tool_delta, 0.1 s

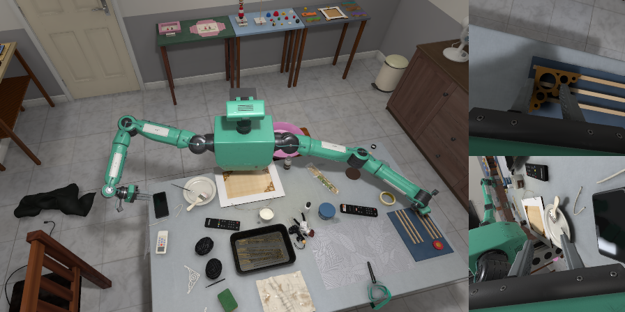R -474 1364 769, 88 47 12, -46 88 -6, 42. L 1055 1516 756, 43 89 12, 26 0 -96, 40. Base. Camera 1545, -1 80 61, 100 1 0

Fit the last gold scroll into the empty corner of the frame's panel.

R500500500 L500500501500500500497 B500500500
